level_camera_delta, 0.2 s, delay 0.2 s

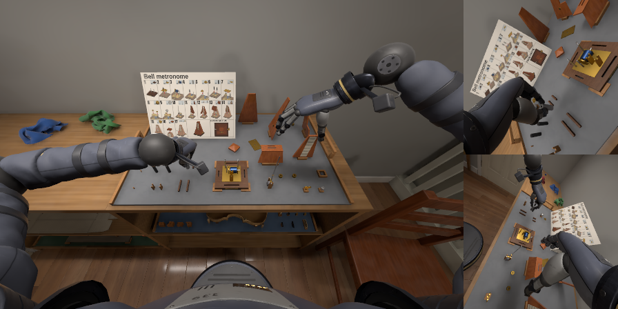R 200 324 348, 0 100 0, -97 0 25, 96, tips 15 -12 123, 21 106 124, 4 106 125, -13 107 122, -28 104 102. L -160 453 345, -24 96 10, -34 1 -94, 0, tips 16 -37 124, 16 -59 125, 7 -45 63, -10 -43 56, -22 -42 51. Base. Head 0 50. Camera 1410, 0 77 64, 100 0 0

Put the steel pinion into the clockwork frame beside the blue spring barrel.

R500500500500500500500t500500500i500500500r500500500l500500500 L598501516501479500501t501494498i501506498m500500501r500501501l501500501 B500500500 E501500
